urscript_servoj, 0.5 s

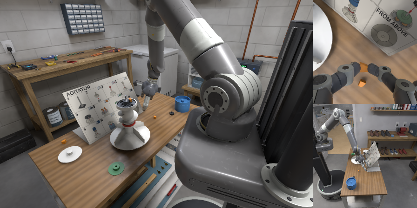R joints 31 45 -21 107 47 39 -33, 487 -374 96, 28 5 -96, 31 -95 4, 12, tips 0 -21 175, 30 112 167, 0 14 178, -30 110 169. Torso joints 796. Base. Camera 104 422 605, 31 -81 -49, -94 -35 -1
servoj([0.5441, 0.7774, -0.3622, 1.8692, 0.8125, 0.6890, -0.5750])
rq_move(235)
set_thumb([0.000, -0.021, 0.175])
set_index([0.030, 0.112, 0.167])
set_middle([0.000, 0.014, 0.178])
set_ring([-0.030, 0.110, 0.169])
set_torso([0.796])
set_base([0.000, 0.000, 0.0000])

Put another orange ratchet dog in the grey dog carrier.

servoj([0.2282, 0.5116, -0.5813, 2.0359, 0.6707, 0.7048, -0.0927])
rq_move(255)
set_thumb([0.000, -0.011, 0.172])
set_index([0.030, 0.099, 0.175])
set_middle([0.000, 0.000, 0.171])
set_ring([-0.030, 0.100, 0.175])
set_base([0.000, 0.000, -0.0005])
